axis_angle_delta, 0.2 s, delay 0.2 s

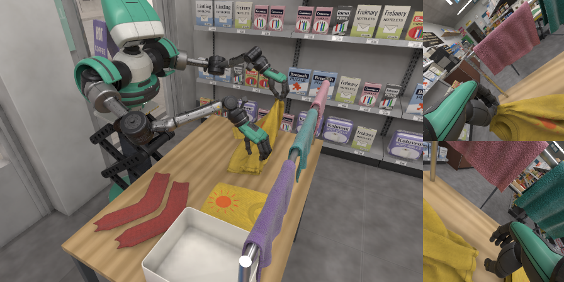R 709 -93 107, 4 0 -100, 100 -1 4, 37, tips 14 21 124, 22 73 126, 4 73 125, -12 73 122, -28 75 109. L 698 218 206, 20 0 -98, -98 0 -20, 0, tips 13 -48 120, 20 -56 125, 4 -55 124, -13 -51 122, -28 -52 109. Base. Camera 919 -850 666, -39 74 -55, 89 46 -2

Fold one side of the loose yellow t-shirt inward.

right position: 0.3 1.1 -3.4; rotation: 0.09 0.99 0.06 1.2; gripper: 4.3; thumb: 0.1 -0.3 0.0; index: -0.1 0.3 0.0; middle: 0.0 0.3 0.0; ring: 0.0 0.3 0.0; little: 0.0 0.3 0.0
left position: 0.0 0.0 0.0; thumb: 0.5 -1.9 -1.0; index: -0.1 1.8 -0.8; middle: 0.1 0.6 -0.3; ring: 0.0 -0.1 0.0; little: 0.0 0.0 0.0
